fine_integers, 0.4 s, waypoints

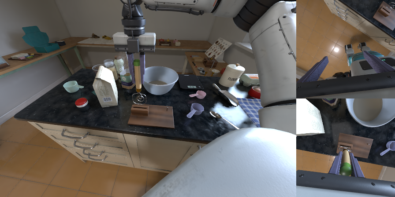R 471 -201 1129, 0 0 -100, -59 -81 0, 25. L 250 173 1312, 0 0 -100, 0 -100 0, 128. Base. Head -32 42. Camera 141 -45 1349, 63 -39 -67, -53 -85 0
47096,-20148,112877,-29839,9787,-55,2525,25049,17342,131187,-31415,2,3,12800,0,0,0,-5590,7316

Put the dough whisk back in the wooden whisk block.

47162,-20198,110177,-29846,9783,-64,0,25042,17358,131189,-31416,2,1,12800,0,1,0,-5562,7318
